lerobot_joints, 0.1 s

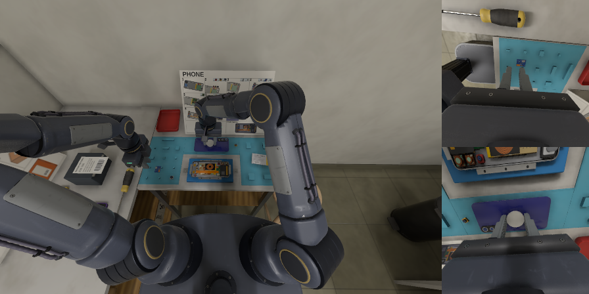R joints -30 61 -2 76 -19 55 42, 508 53 794, 0 0 -100, 1 100 0, 37. L joints 15 13 4 120 -29 46 -82, 361 297 856, 0 0 -100, 100 -1 0, 16. Torso joints 442. Base. Head 0 56. Camera 44 1 1444, 56 0 -83, 0 -100 0
{"right_j1.pos": -30.3, "right_j2.pos": 61.2, "right_j3.pos": -2.3, "right_j4.pos": 75.5, "right_j5.pos": -19.1, "right_j6.pos": 54.8, "right_j7.pos": 42.2, "right_grip.pos": 33, "left_j1.pos": 15.2, "left_j2.pos": 13.3, "left_j3.pos": 4.4, "left_j4.pos": 120.2, "left_j5.pos": -28.9, "left_j6.pos": 46.2, "left_j7.pos": -81.5, "left_grip.pos": 15, "t1.pos": 442.3, "forward.pos": 0.0, "left.pos": 0.0, "turn_left.pos": 0.0, "pan.pos": 0.0, "tilt.pos": 56.0}

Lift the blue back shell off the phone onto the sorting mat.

{"right_j1.pos": -30.4, "right_j2.pos": 61.1, "right_j3.pos": -2.3, "right_j4.pos": 75.5, "right_j5.pos": -19.1, "right_j6.pos": 54.8, "right_j7.pos": 42.2, "right_grip.pos": 44, "left_j1.pos": 15.2, "left_j2.pos": 13.3, "left_j3.pos": 4.4, "left_j4.pos": 120.2, "left_j5.pos": -28.9, "left_j6.pos": 46.2, "left_j7.pos": -81.5, "left_grip.pos": 15, "t1.pos": 442.3, "forward.pos": 0.0, "left.pos": -0.1, "turn_left.pos": 0.0, "pan.pos": -0.1, "tilt.pos": 55.9}
